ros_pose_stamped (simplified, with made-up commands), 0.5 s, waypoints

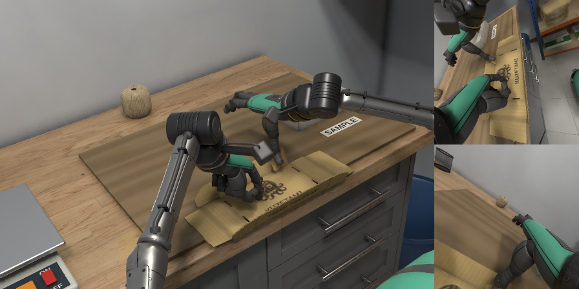R 673 -56 56, 34 13 -93, 94 4 35, 96, tips 15 -37 105, 21 130 107, 4 130 108, -12 130 105, -31 125 83. L 531 86 31, -7 12 -99, -45 88 14, 0, tips 33 -78 94, 29 -109 121, 5 -40 64, -10 -37 59, -22 -38 55. Base. Camera -21 443 583, 73 -43 -53, -56 -83 -9
right_pose: {position: {x: 0.6729, y: -0.0559, z: 0.0561}, orientation: {x: 0.673, y: 0.716, z: 0.167, w: 0.081}}
right_gripper: {position: 0.0960}
right_thumb: {thumb_x: 0.0155, thumb_y: -0.0373, thumb_z: 0.1055}
right_index: {index_x: 0.0213, index_y: 0.1302, index_z: 0.1071}
right_middle: {middle_x: 0.0041, middle_y: 0.1301, middle_z: 0.1082}
right_ring: {ring_x: -0.0122, ring_y: 0.1305, ring_z: 0.1048}
right_little: {little_x: -0.0310, little_y: 0.1254, little_z: 0.0829}
left_pose: {position: {x: 0.5306, y: 0.0862, z: 0.0311}, orientation: {x: 0.232, y: -0.970, z: -0.068, w: 0.020}}
left_gripper: {position: 0.0000}
left_thumb: {thumb_x: 0.0332, thumb_y: -0.0784, thumb_z: 0.0942}
left_index: {index_x: 0.0287, index_y: -0.1091, index_z: 0.1212}
left_middle: {middle_x: 0.0054, middle_y: -0.0404, middle_z: 0.0637}
left_ring: {ring_x: -0.0099, ring_y: -0.0375, ring_z: 0.0586}
left_little: {little_x: -0.0222, little_y: -0.0376, little_z: 0.0546}
base: {forward: 0.0000, left: 0.0000, turn_left: 0.000}

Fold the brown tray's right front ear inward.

right_pose: {position: {x: 0.6228, y: -0.0859, z: 0.0854}, orientation: {x: 0.673, y: 0.717, z: 0.162, w: 0.078}}
right_thumb: {thumb_x: 0.0155, thumb_y: -0.0246, thumb_z: 0.1142}
right_index: {index_x: 0.0212, index_y: 0.1217, index_z: 0.1124}
right_middle: {middle_x: 0.0041, middle_y: 0.1261, middle_z: 0.1102}
right_ring: {ring_x: -0.0122, ring_y: 0.1248, ring_z: 0.1092}
right_little: {little_x: -0.0288, little_y: 0.1209, little_z: 0.0886}
left_pose: {position: {x: 0.5314, y: 0.0868, z: 0.0231}, orientation: {x: 0.232, y: -0.969, z: -0.086, w: 0.024}}
left_thumb: {thumb_x: 0.0332, thumb_y: -0.0782, thumb_z: 0.0943}
left_index: {index_x: 0.0277, index_y: -0.1109, index_z: 0.1212}
left_middle: {middle_x: 0.0054, middle_y: -0.0404, middle_z: 0.0636}
left_ring: {ring_x: -0.0100, ring_y: -0.0373, ring_z: 0.0582}
left_little: {little_x: -0.0220, little_y: -0.0367, little_z: 0.0548}
base: {forward: 0.0002, left: 0.0002, turn_left: 0.000}
